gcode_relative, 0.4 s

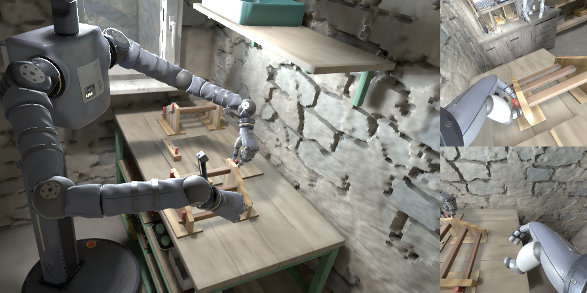R 631 -158 234, -18 52 -84, 94 34 0, 36, tips 15 21 124, 24 73 125, 7 72 125, -10 40 66, -21 39 60. L 598 217 158, -25 -23 -94, -66 76 -1, 13, tips 15 -27 125, 15 -66 125, 6 -43 74, -10 -40 66, -22 -39 59. Base. Camera 731 -940 907, -15 85 -51, 96 24 12

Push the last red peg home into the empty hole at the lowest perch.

T1 G91 G1 X0.0 Y0.0 Z0.0 A0.0 B0.0 C0.0 S36.8
T2 G91 G1 X3.5 Y4.3 Z16.5 A0.0 B0.0 C0.0 S12.8
